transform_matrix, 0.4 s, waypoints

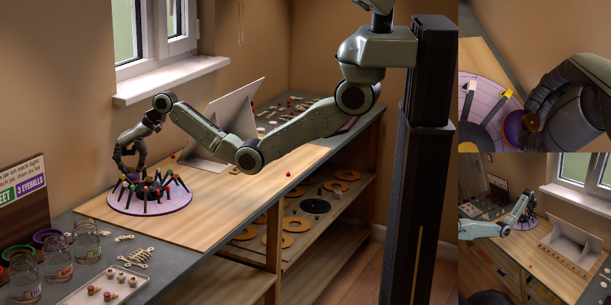R 804 -163 95, -1 -1 -100, 100 5 -1, 27, tips 20 33 148, 30 80 150, 8 79 150, -13 48 79. Base. Camera 281 1857 979, 9 -92 -37, -100 -10 1
matrix: -0.048 0.999 -0.006 0.804 0.999 0.048 -0.010 -0.163 -0.010 -0.006 -1.000 0.095; gripper: 0.027; thumb: 0.020 0.033 0.148; index: 0.030 0.080 0.150; middle: 0.008 0.079 0.150; ring: -0.013 0.048 0.079
base: 0.000 0.000 0.000

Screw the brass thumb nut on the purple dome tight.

matrix: -0.574 0.819 -0.011 0.805 0.819 0.574 0.002 -0.164 0.008 -0.007 -1.000 0.096; gripper: 0.020; thumb: 0.020 0.037 0.148; index: 0.030 0.074 0.150; middle: 0.008 0.074 0.150
